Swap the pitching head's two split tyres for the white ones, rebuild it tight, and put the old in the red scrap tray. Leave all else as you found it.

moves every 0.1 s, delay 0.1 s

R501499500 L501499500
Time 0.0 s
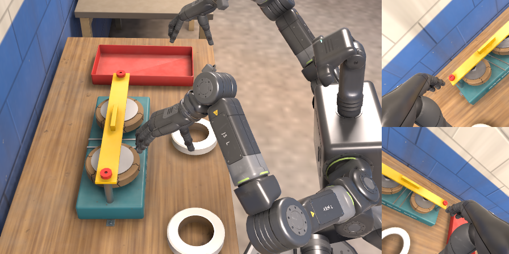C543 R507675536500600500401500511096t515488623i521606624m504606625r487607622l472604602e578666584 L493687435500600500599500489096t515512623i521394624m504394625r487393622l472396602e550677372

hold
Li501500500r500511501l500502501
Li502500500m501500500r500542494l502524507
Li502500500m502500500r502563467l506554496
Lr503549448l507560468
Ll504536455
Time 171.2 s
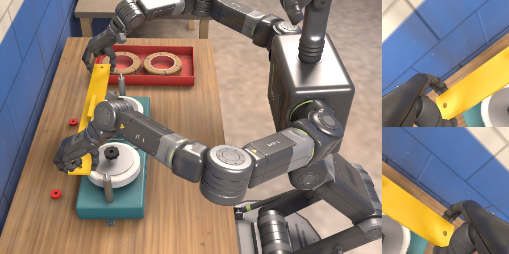C543 R437712551499600500400499497051t515513625i523578626m506579625r490542556l478541551e521674607 L441712440499600500600501503051t515486624i523420625m507420625r490457556l478458551e529663390

R535502502t500518497l500501500 L535502502
R521511501 L522512501
R510516500 L510516501
R503512500 L502512500
R501505500 L500505500
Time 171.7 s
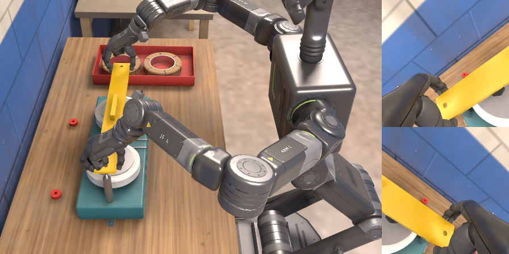C543 R449715552500600501400500497051t514513624i523578626m506579625r490543556l478542551e525676613 L453716441500600500600500503051t515486624i523420625m507420625r490457556l478458551e533664385

hold
hold
L502497500500499500500
R501498500
hold
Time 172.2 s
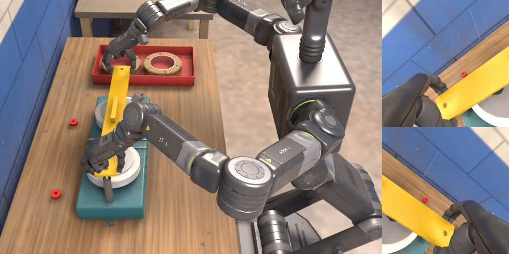C543 R449716552500600500400500497051t514513624i523578626m506579625r490543556l478542551e526677613 L453716441500600500600500504051t515486624i523420625m507420625r490457556l478458551e533664385

hold
hold
R499502499 L501502500
R497506499500499500500 L501506499
R498509499 L501509499
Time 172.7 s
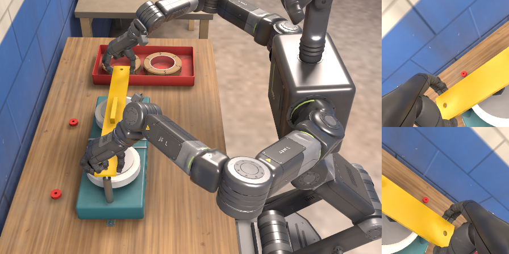C543 R449717552500600500400500497051t514513624i523578626m506579625r490543556l478542551e525677613 L453718441500600500600500504051t515486624i523420625m507420625r490457556l478458551e533665385

R500508499 L501508500500499501500
R501505499 L501504500
hold
hold
R502497500
Lt503482498m499510498
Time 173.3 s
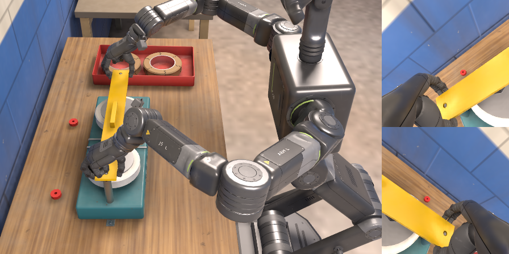C543 R448720552500600500400500496051t514513624i523578626m506579625r490543556l478542551e525679613 L453721441499600500600501504051t515486624i523420625m507420625r490457556l478458551e533666385

R501500500 L501500501
R501503500 L501504501
R502507500 L501507500
R502507500 L501507500
R502506500t500509499i500495499m500496499 L501505500500501500500t501491499i500504500m500505499
R501502500500501500500t499500500i500499500m500499500 Lt500499500i500499500m500501500
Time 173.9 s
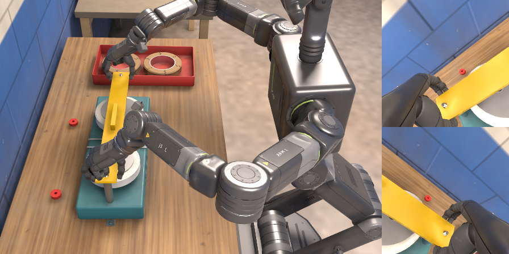C543 R448723552500600500400500496051t514513624i523578626m506579625r490543556l478542551e525680613 L452724441500600500600500504051t515486625i523420625m506420625r490457556l478458551e532668385

Rt500499500i500501500m500501500 Lt500501500m500499500
R501499500500500500500t500499500i500502500m500502500 Lt500501500i500499500m500498500
Rt500499500i500502500m500502500 Lt500502500i500498500m500498500
Rt500498500i500503500m500503500 Lt500503500i500497500m500497500
Rt501493500i500508500m500508500r500500503l501498502 Lt500508500i500492500m500492500r500501504l501502502
R501499500t501493500i500509500m500509500r500499504l500499503 Ll500501503
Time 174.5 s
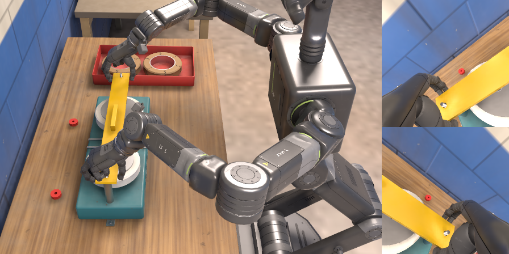C543 R448724552500600500400500497059t514509624i523582626m506583625r490543556l478542551e525680613 L452724441500600500600500503059t515490625i523416625m506416626r490457556l478458551e532668385

Rr500497504l501498505 Lr500502507l500502506
Rr500498505l500499504 Ll500501504
Rr500499505 Lr500499503
R501492500t500507500i500495500m500494500r500500505l500499504 L501492500t500494500i500506500m500506500r500500503l501500503
R501480500t500512500i500489500m500488500 L501480500t500488500i500512500m500511500r500501503
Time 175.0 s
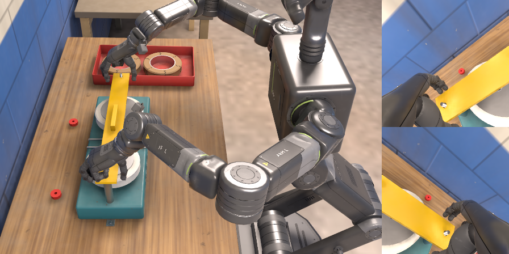C543 R448724552500600500400500497072t515503624i523590626m506590625r490540564l478540557e525680613 L452724441500600500600500503071t515496625i523411625m506410626r490459564l478461557e532668385

R495470497t500512500i500489500m500488500 L495470502t500489500i500512500m500512500
R485468493t500501500i501500500m500499500e488484485 L485466505t500491500i500505500m500505500e492484513
R470476487t500505500i500498500m500498500r500500499l501500499 L470474509t500497500i500504500m500504500
R456489482t500501500i500497500m501497500r500501500l501500500 L455487514t500498500
R450505479t500504500i500495500m500495500 L448505516m500503500r500500499
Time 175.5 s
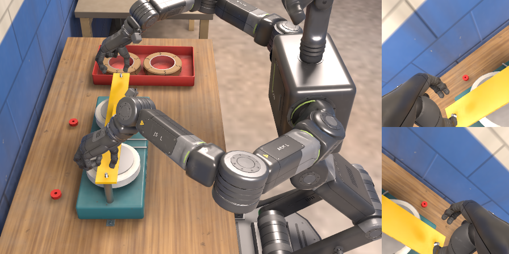C543 R441712548500600500400500497050t515515625i524581626m506579625r490540566l479539559e518675604 L445712443500600500600500503045t515483625i523424625m506423626r490460566l479461559e527663392

R450519479t500501500i500499500m500499500 L448520516t501492499i500505500m500505499r500500498l500500498
R456531481t500509499i500496499m500497499r500500498l500500499 L455531514t500499500i501500500m500501500r500499500l500501500e470520538
R463539484t500501500i500498500m500499500r500499500l500501500e481518463 L463540512i500499500m500499500r500500501l500500501e476523536
R468546486t500504500i500497500m500497500r500499500e484521463 L467545511r500500501e477527535
R470549487t500498500i500500501m500500501r500500501l500500501e486524461 L469549509e479533537
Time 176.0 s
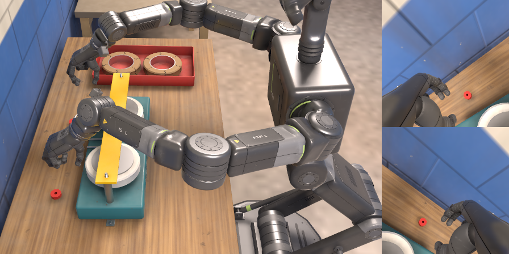C543 R418725539501600500400501496040t515520624i524575625m506575625r490540566l479539559e507681584 L422725450501600500600499503040t515481625i524425625m506425625r490460566l479461560e513672411

R473550488m500501500 L472550509e482535537
R478548491t500498500i500501500 L477549507
R485543494 L485543505
R492534496 L491534503
R496523497 L496522501
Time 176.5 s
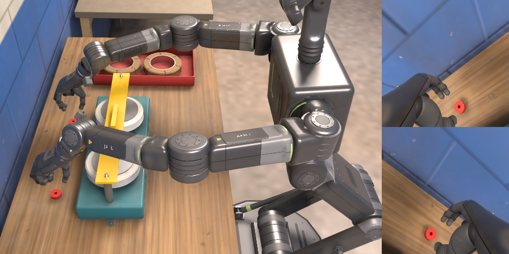C543 R407747535501600500400501496042t515519624i524576626m506576625r490540566l479539560e503693568 L410747454500600500600500503041t515482625i524425625m506425625r490460566l479461560e507687425

L500511500
L501502500
hold
R502499501
R502500501 L502500500
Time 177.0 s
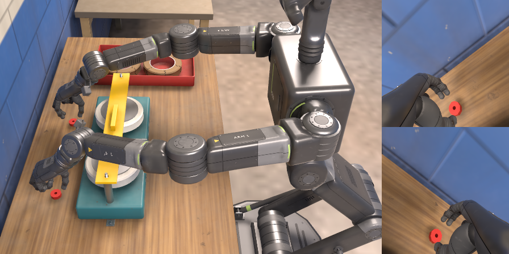C543 R406752534500600500400500496042t515519624i524576626m506576625r490540566l479539560e503694566 L409752454500600500600500503041t515482625i524425625m506425625r490460566l479461560e506689427

R503506501499499501500 L502505500
R503512501 L502511500500499500500
R503515501 L502515500
R502514501 L502514500
R502512500 L502512499500500500500
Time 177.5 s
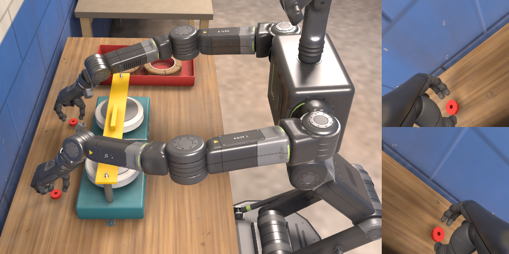C543 R406757534500600499400500496042t515519624i524576626m506576625r490540566l479539560e503698567 L409757454500600500600500504041t515482625i524425625m506425625r490460566l479461560e506692428

R502511500t500503500i500496500m500497500 L502511500t500496500i500503500m500503500
R502507500500501500500t500505500i500494500m500495500 L502507500t500494500i500505500m500505500
Ri500494500m500495500 L502502501500501500500t500494500i500505500m500505500
R502499500t500504500i500494500m500495500 Lt500495500i500505500m500505500
Rt500504500i500494500m500495500 L502499500500500500500t500495500i500505500m500505500
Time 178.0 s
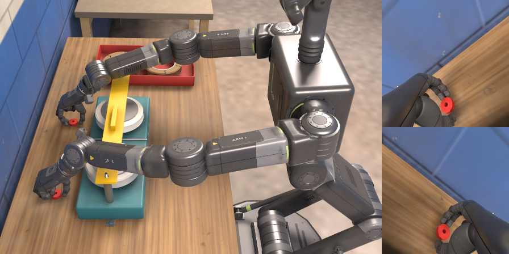C543 R406761534500600499400500496032t515523624i524569626m506570625r490540566l479539560e503699565 L409761454500600500600500504031t515476625i523430625m506430625r490460566l479461560e506694429

R502499500500499500500i500494500m500495500 Lt500495500i500505500m500505500
Rt500501500i500498500m500495500 Lt500499500i500505500m500505500
Rt500499500m500495500 Lt500493498i500503499m500503499
Rt500505499i499495499m500498499l500500499 Lt501483495i499507498m500506497r500500497l500500498
Rt501516496i499491497m500495497r500500497l500500498 Lt503472491i498511496m500510495l501500497
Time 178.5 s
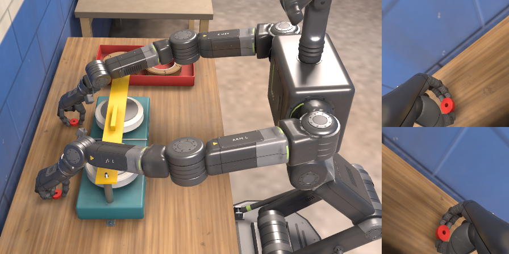C543 R406761534500600499400500496026t515523625i524565626m506564626r490540566l479539560e503700565 L409761454500600500600500504025t515474625i524435626m506434626r490460566l479461560e506694429

R502491500t502522494i499489497m500493497l501500497 L501492500500499500500t503472490i498513496m500512495r500500497
R502478501500499500500r500500497 L502479499500498500500i498514496m499513495r500500497l501499497
R507463503500495500500t503521494i498489497m500492497r500500497l501500497e500481520 L507463498500494500500r500500497e501474487
R518453507500488500500r500500497e504476538 L518452495500489501500r500500497l500500498e504462475
R528448512500484500500i498488496r500500497l500500498 L528448492500484500500t503474491i498515495r500500497l500500498e510455469
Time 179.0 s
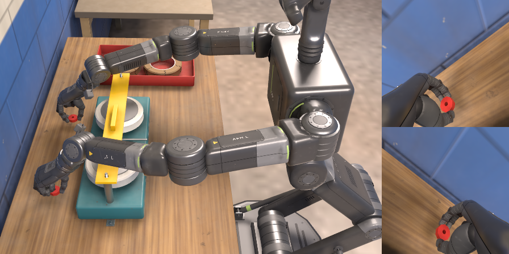C543 R407752535500600499400500491023t514526624i524564626m507564625r490540562l479539556e504693574 L410752454500600500600500509022t515472624i524434626m506435625r490460561l479460555e507685423

R534447515500482500500t503523493i498486495m499490496r500500497l500500498 L535447490500482500500
R537449516500482500500t504526492i497485495m499489495l500500498 L537449490500482499500r500499497l500499498
R537450516500481500500t504527491m499489495r500501497l500501498 L537450489500482500500
R537450516500481500500l500501498 L538450488500482499500
R538451516500481499500e519482532 L540452488500482499500m500512495r499499499l500499498e516469483
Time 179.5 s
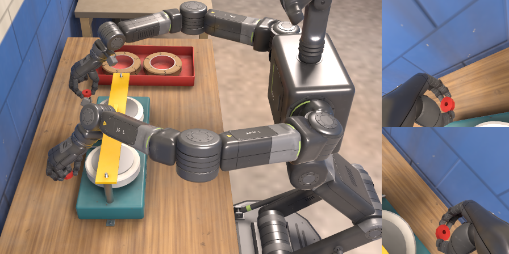C543 R423728542499600500407499463022t514526624i524564626m506564624r491540558l479540553e513684597 L426728449499600500593501538022t515472624i524434625m505435625r490459557l479459552e514667409

R542455518500482499500i498485495r499501499l500501499 L543456487500482499500e517471484
R546463520500482499500 L547463486500482499500e519474483
R546476519500482500500 L546474486500482499500r500498499e519481482
R540489517500483500500t505527491r500502499l500501499 L541487488500484499500e514487487
R528501512500487499500 L529500491500487499500e507496492
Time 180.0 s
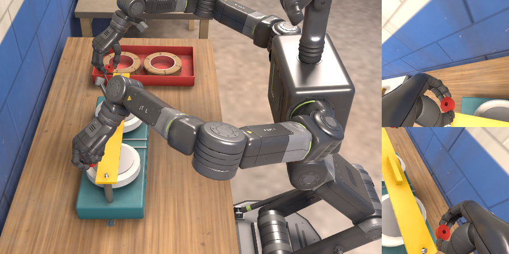C543 R444711551499600500423499437022t514526624i524564626m506564625r490542556l478541551e525680613 L447710442499600500577501563022t515472624i524434625m506435625r490457556l478458551e523655400

R515512506500492499500 L515511495500492499500
R505514501500496499500 L504514498500496499500
L500509499
hold
L502499500
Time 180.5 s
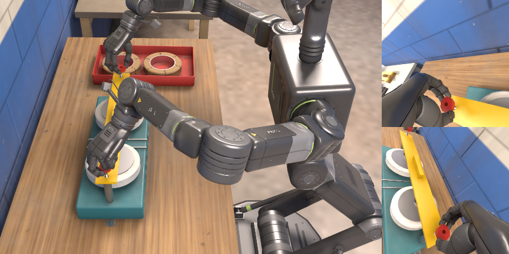C543 R449715553500600500429500429022t515526624i524564626m506563624r490543556l478542550e527682615 L452714441500600500571500571022t515472624i524434625m506435625r490457556l478458550e524657399

hold
R501499499
R500502498 L501503499
R499505497 L501506499500500499500
R499505498 L500506499
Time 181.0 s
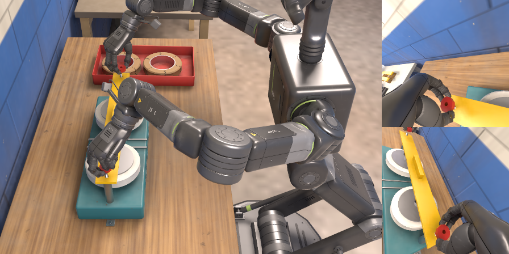C543 R449715553500600500429500429022t515526624i524564626m506563624r490543556l478542550e527683615 L453715441500600500571500571022t515472624i524434625m506435625r490457556l478458550e523657399

R499503499 L500503499
R500501499500500500500 L501501498
R502500498 L502500498
R504500499 L503500499
R504500500 L504500501
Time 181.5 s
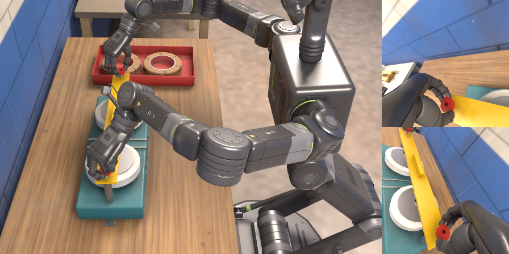C543 R448717552500600500429500429022t515526624i524564626m506563624r490543556l478542550e527683615 L453717440501600500571500571022t515472624i524434625m506435625r490457556l478458550e523658399

R502500502 L503500502
R500500503 L501500503
R499500502i497484495m500490497 L499501502
R498500500 L499501500
R500501499 L500502500
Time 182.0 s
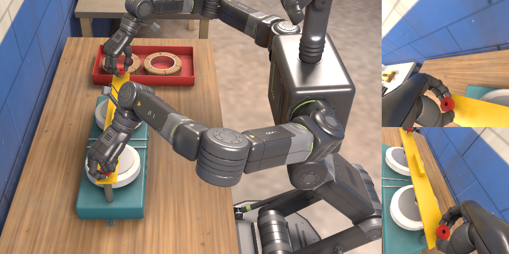C543 R448718553500600500429500429022t515527624i524564626m506564625r490543556l478542550e527684615 L453717440501600500570500571022t515472624i524434625m506435625r490457556l478458550e523658399

R502501499 L502501499
hold
R502499499
hold
hold
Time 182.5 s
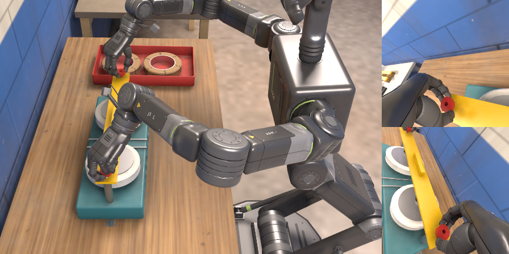C543 R448718553500600500429500429022t516527624i524564626m506564625r490543556l478542550e527684615 L453718440501600500571500571022t515472624i524434626m506435625r490457556l478458550e523658399

hold
hold
R501499499t502526491i498483494m499490495
hold
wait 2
Rt502514496i498492497m500495498 L501499500500501500500t501487497i499508498m500506498
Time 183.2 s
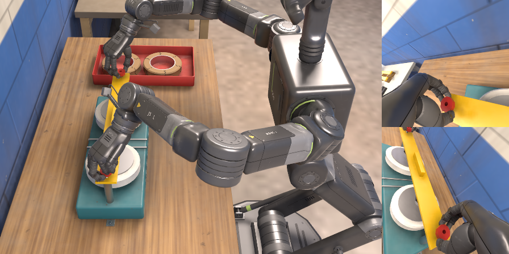C543 R448718552500600500429500429022t514527624i525564626m506564625r490543556l478542550e527684615 L453718440501600500571500571022t515472624i524434626m506435625r490457556l478458550e523658399

R501499499500501500500t501500500i499500500m500499500 Lt500499500i500501500m500501500
Rt500499500i500501500m500501500 Lt500501500i500499500m500499500
R501498499500500500500t500499500i500502500m500502500 Lt500501500i500498500m500498500
Rt500499500i500502500m500502500 Lt500501500i500498500m500498500
R499498500t500498500i500503500m500503500 L500499500t500502500i500498500m500498500
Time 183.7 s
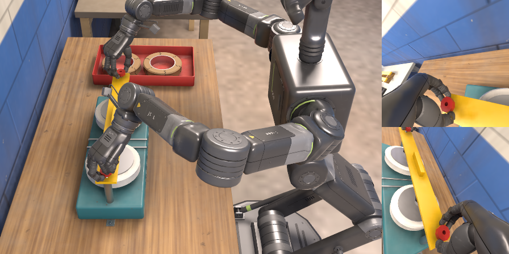C543 R448718552500600500429500430028t514523624i524566626m506566625r490543556l478542550e527684615 L453718440501600500571500570027t515474625i524431626m506432626r490457556l478458550e523658399

R490499503t501494500i500508500m500507500r500498504l500499503 L489500502t500506500i500494500m500494500r500502504l500501503
R483500503t501496500r500499504 L481501503i500496500
R498500489i499504500r500498507l501498506 L497501489m500497500r500502507l501502506e503500496
R521500476t500501500l500499503 L521500476500499501500t500501500r500500504l500501503e518497477
R535498483t501503500r500500503 L534498483r500500504
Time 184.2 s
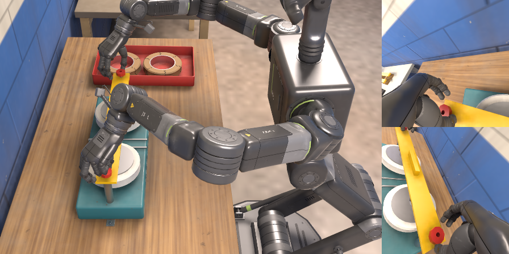C543 R447719550500600500429500430044t510515624i524574626m506573625r490541563l478540556e525684613 L451719438501600500571500570041t518483625i524427626m506427626r490459562l478460556e524659398

R530497502t505507500r500500502l500500502 L529498502l500500502
R502498526r500500502 L502499525r500500502
R476501535t501501500e499500499 L476500534r500500502
R466502520m500499500r500500501l501500501e486498487 L466500521l501500501
R474502497i500499499m500496499e483497483 L475500498i500505499r500501501l501500501
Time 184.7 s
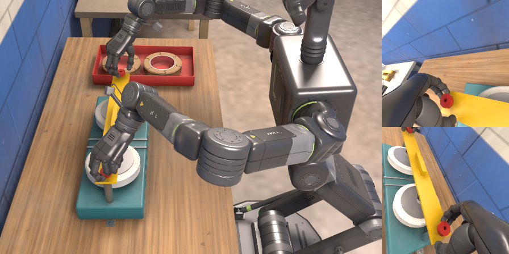C543 R446719557500600500429500429039t515521624i524575626m506574625r490541565l478540558e527684615 L451719444500600500570500571040t515480625i524426626m505425626r490459566l478460558e520659403

R501499473m500499500l500500501 L501499474i500501499m501502499
R526496464 L526498465l500501501
R536496480l500499501 L536497481
R529497502 L528498503t496496499e508494493
R501499528 L501500527
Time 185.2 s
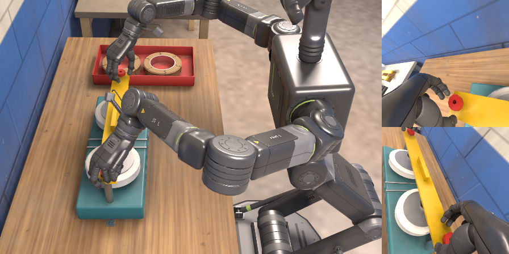C543 R454718549499600500429500429038t515520625i524573625m506573625r490541566l478539560e528684616 L458718437499600500571500571038t515480625i524427625m506427625r490460566l478461559e526658395

R476501535 L475501535t500499500
R465501520 L465500521i500502500
R474502497e483497483 L474500498i500505500
R501499473 L501499474i500501500
R527496464 L527498465
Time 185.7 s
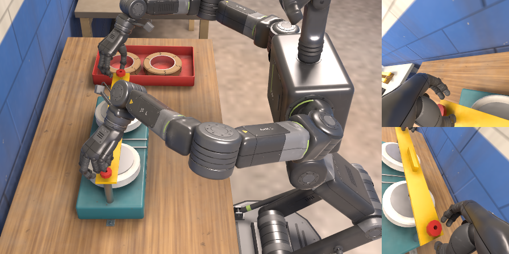C543 R444719553501600499429500430038t515520624i524574625m506573625r490541566l478539560e525684613 L448719441501600499571500571037t515479624i524427625m506426625r490460566l478461559e521659402

R537496480 L536497480
R529497502 L528498502500500500500
R500499527 L500499527e487495520
R475502535 L476501536e475498536
R465502520 L466501521e479501530
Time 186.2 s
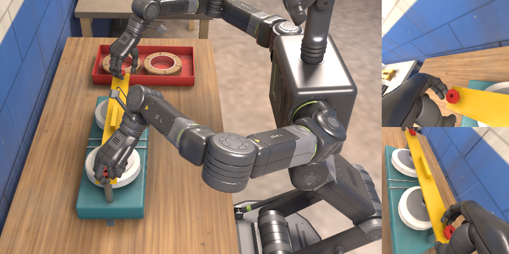C543 R450718554500600500429500429040t515520624i524574625m507577626r490541566l478539560e529684616 L454718442500600500570500571040t515480625i524423625m506425625r490460566l478461559e522658400

R474501498 L474500499i500505500
R501498473 L501499474i500501500m500503500
R527496464e501495501 L526498464m500501500
R537497480 L536497479
R529497502 L528498503
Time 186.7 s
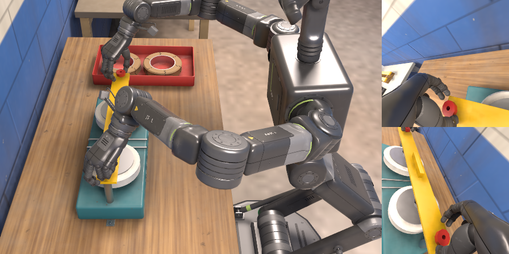C543 R451719548500600500429500429040t514519625i524574625m506573625r490541566l478539560e527683615 L455719436500600500571500571038t516481625i524427625m506427625r490460566l478461559e526659395

R500500527 L501499528
R475501535 L476501536e475498536
R465501520 L465501521
R474501497 L474500498i500505500
R501499473 L501498474i500501500
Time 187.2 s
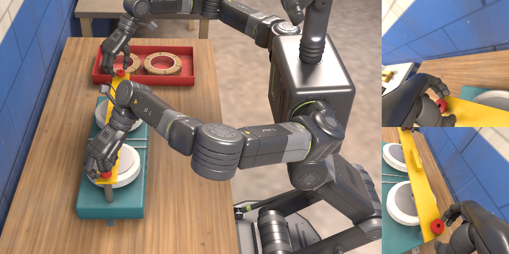C543 R444719556501600499429500429038t515520624i524574625m506573625r490541566l478539560e525684613 L448719444501600500571500571038t515479625i524427625m506426625r490460566l479461559e520659404

R527497465e501496501 L526497465
R537496481e512496512 L536498480
R529497502 L528499503
R500499527 L501500527
R477501535 L477500535e476497535
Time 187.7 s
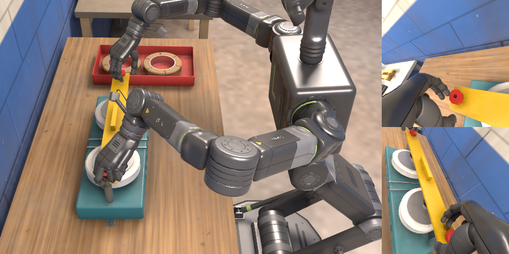C543 R454718551500600500429500429039t515520625i524574625m506574626r490541566l478539560e529684617 L458719439500600500570500571038t515480625i523425625m506427625r490460566l479461559e525659397

R478501517 L477500518
R494501493 L494500495i500505500
R505499484i499497500 L505498485i500501500
L507497489
R503497497
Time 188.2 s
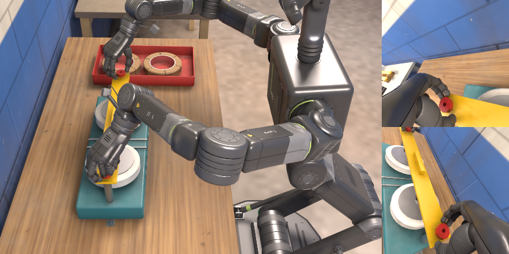C543 R449719552500600500429500430038t515520624i524573625m506573625r490541566l478539560e527684615 L453719440500600500571500571037t515479625i524427625m506427625r490460566l479461559e523658399

hold
Ri500501500 L499500500
hold
hold
L501499498
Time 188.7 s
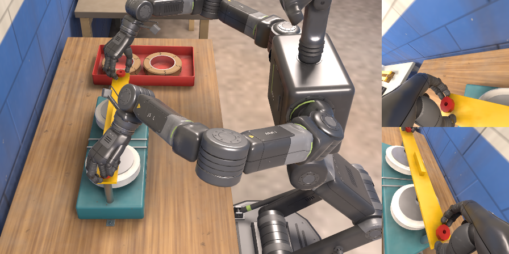C543 R449719552500600500429500430038t515520624i524574625m506573625r490541566l478539560e527684615 L453719440501600500571500571037t515479625i524427625m506427625r490460566l479461559e523658399

hold
hold
hold
R488499503 L489499503
R481499503 L481499503
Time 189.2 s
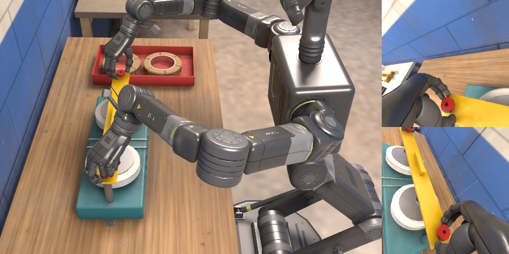C543 R448719553500600500429500430038t515520624i524574625m506573625r490541566l478539560e526684614 L452719440500600500571500571037t515479625i524427625m506427625r490460566l479461559e522659400

R496499489 L496499490
R521499475e502496502 L520499476
R535498482t501502500e512496512 L534498482
R530498501t505506500e517499516 L529499501t495496499
R502499525t502503500e511502510 L503499525
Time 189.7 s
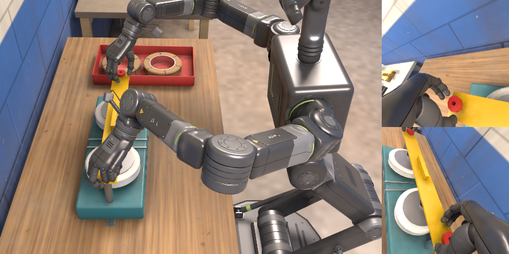C543 R454719549500600500429500429039t515520625i524574625m506573625r490541566l478539560e528683616 L457719436500600500571500571038t515480624i524427625m506427625r490460566l479461559e526659394

R476501535t500501500 L477500535
R466502520 L466501520t500501500
R474501497i500499500 L474501498
R501499473 L501499474e511501483
R526496464 L526497464e524498467
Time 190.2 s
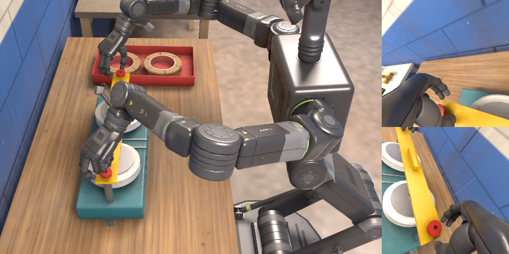C543 R444720553501600499429500429038t514521625i524574625m506573625r490541566l478539560e525684613 L448720441501600500571499571038t515480624i524427625m506427625r490460566l479461559e521660401

R537496480 L536497480e520496475
R529497502t507504500 L528498503t496496500e507496493
R500500527t503502500 L501500527e486497520
R475501535t501500500 L475500535
R465501520t499500500 L465501521
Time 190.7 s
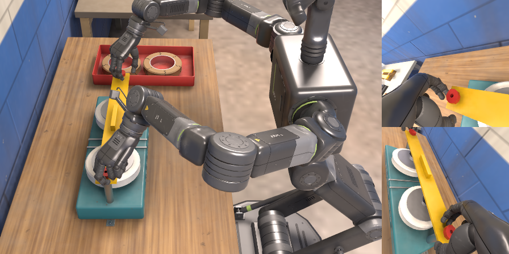C543 R450719554500600500429500429040t516520625i524574625m507577626r490541566l478539560e529684616 L454719442500600500570500571040t515480625i524423626m506426625r490460566l479461559e522658400

R474501497 L474500498i500504500
R501499473 L502499473i500501500
R527496465e501495501 L527497464
R537496480 L536497480
R529497502t506505500 L528499502t495496499e506495495
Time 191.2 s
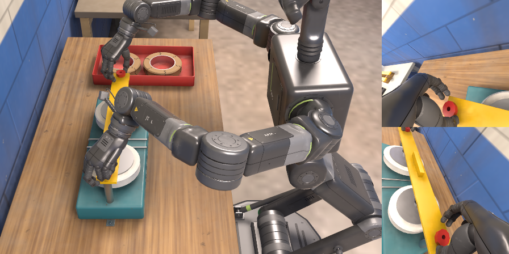C543 R451719548500600500429500429040t513518625i524573625m506573625r490541566l478539560e527683615 L455719435500600500571500571039t516481625i524427625m506427625r490460566l479461559e526659395

R500500527 L500500527
R475502536t501501500 L476501536
R465501520 L465500521
R474501497 L474500498t501500500
R501499473 L501499473
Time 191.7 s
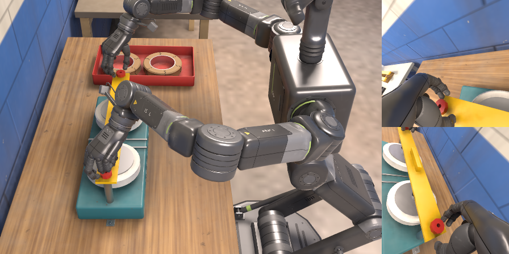C543 R444720556501600499429500429038t515520625i524574625m506573625r490541566l478539560e525684613 L448720444501600500571500571037t515479624i524427625m506426625r490460566l479461559e520660403

R526496464e501495501 L527498464e524498467
R536496480 L536497480
R529497502 L528498503t494496500
R501500527 L500500527t498498500
R476502535 L475501535
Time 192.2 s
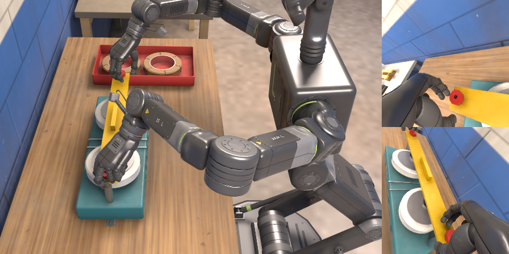C543 R454719551499600500429500429039t515520625i524573625m507575626r490541566l478539560e530683617 L458719439500600500570500571038t515480625i523426626m506427625r490460566l479461559e525659397

R465502520 L466501520
R474501497 L475500498e493503509
R501499473 L501498474e511499484
R526496464 L526497464e524498467
R536496481 L536498480e520496475
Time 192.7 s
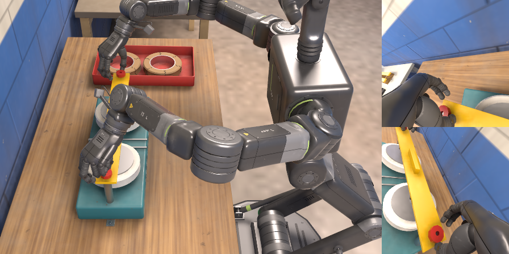C543 R447720551500600500429500430044t510516625i523576626m506573625r490541566l478539560e525683614 L451719438501600500571499570041t519483625i524427625m506427625r490460566l479461559e524659398

R530497501 L528499502e507498492
R501499527 L501500527e486499519
R476501535 L476500536e475501534
R465502520 L465500521
R473501497 L473500499
